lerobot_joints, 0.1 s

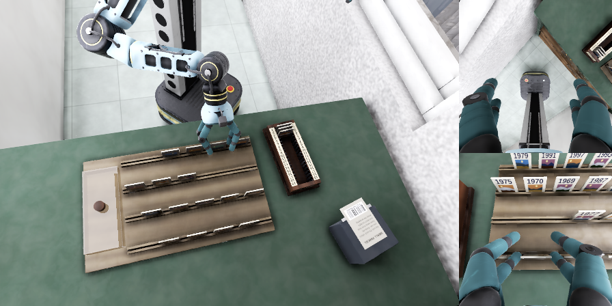R joints -25 53 18 124 25 -82 152, 416 -482 66, 41 -40 -82, -70 -71 0, 46, tips 19 -31 131, 19 31 131, -19 32 131, -19 -31 131. L joints 120 6 -99 64 -61 98 -32, 494 -4 336, 0 0 -100, 0 -100 0, 112, tips 19 66 131, 19 -66 131, -19 -66 131, -19 66 131. Torso joints 678. Base. Camera 556 -771 759, -14 38 -92, 84 54 10
{"right_j1.pos": -25.3, "right_j2.pos": 53.4, "right_j3.pos": 18.0, "right_j4.pos": 124.3, "right_j5.pos": 25.3, "right_j6.pos": -82.0, "right_j7.pos": 152.3, "right_grip.pos": 41, "right_thumb_x.pos": 18.6, "right_thumb_y.pos": -31.2, "right_thumb_z.pos": 131.1, "right_index_x.pos": 18.6, "right_index_y.pos": 31.2, "right_index_z.pos": 131.0, "right_middle_x.pos": -18.6, "right_middle_y.pos": 31.8, "right_middle_z.pos": 131.2, "right_ring_x.pos": -18.6, "right_ring_y.pos": -31.5, "right_ring_z.pos": 131.0, "left_j1.pos": 119.9, "left_j2.pos": 6.1, "left_j3.pos": -99.5, "left_j4.pos": 64.2, "left_j5.pos": -60.6, "left_j6.pos": 97.7, "left_j7.pos": -32.3, "left_grip.pos": 100, "left_thumb_x.pos": 18.6, "left_thumb_y.pos": 66.1, "left_thumb_z.pos": 131.0, "left_index_x.pos": 18.6, "left_index_y.pos": -66.1, "left_index_z.pos": 131.0, "left_middle_x.pos": -18.6, "left_middle_y.pos": -66.1, "left_middle_z.pos": 131.0, "left_ring_x.pos": -18.6, "left_ring_y.pos": 66.1, "left_ring_z.pos": 131.0, "t1.pos": 678.2, "forward.pos": 0.0, "left.pos": 0.0, "turn_left.pos": 0.0}

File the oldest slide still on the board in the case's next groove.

{"right_j1.pos": -25.1, "right_j2.pos": 53.6, "right_j3.pos": 18.6, "right_j4.pos": 124.7, "right_j5.pos": 25.9, "right_j6.pos": -82.7, "right_j7.pos": 152.0, "right_grip.pos": 42, "right_thumb_x.pos": 18.6, "right_thumb_y.pos": -31.7, "right_thumb_z.pos": 130.9, "right_index_x.pos": 18.6, "right_index_y.pos": 31.5, "right_index_z.pos": 131.3, "right_middle_x.pos": -18.6, "right_middle_y.pos": 29.8, "right_middle_z.pos": 131.2, "right_ring_x.pos": -18.6, "right_ring_y.pos": -29.9, "right_ring_z.pos": 131.0, "left_j1.pos": 119.9, "left_j2.pos": 6.1, "left_j3.pos": -99.5, "left_j4.pos": 64.2, "left_j5.pos": -60.6, "left_j6.pos": 97.7, "left_j7.pos": -32.3, "left_grip.pos": 100, "left_thumb_x.pos": 18.6, "left_thumb_y.pos": 66.1, "left_thumb_z.pos": 131.0, "left_index_x.pos": 18.6, "left_index_y.pos": -66.1, "left_index_z.pos": 131.0, "left_middle_x.pos": -18.6, "left_middle_y.pos": -66.1, "left_middle_z.pos": 131.0, "left_ring_x.pos": -18.6, "left_ring_y.pos": 66.1, "left_ring_z.pos": 131.0, "t1.pos": 678.2, "forward.pos": 0.1, "left.pos": 0.2, "turn_left.pos": 0.0}
